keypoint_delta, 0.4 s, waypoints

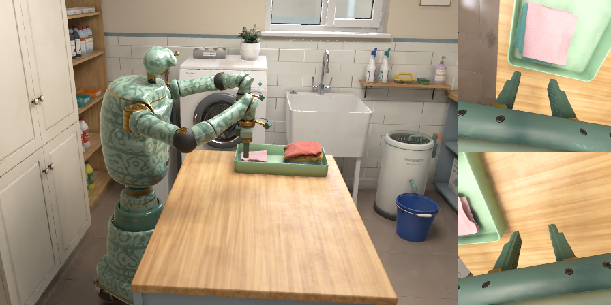R 79 624 1633, 1 99 14, -7 15 -99, 44. L 74 601 1929, 0 100 -1, -9 -1 -100, 44. Base. Camera 778, 0 36 93, 100 -1 0

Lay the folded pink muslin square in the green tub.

R467491509504490565495510435 L472496534494499435506500567 B500500500
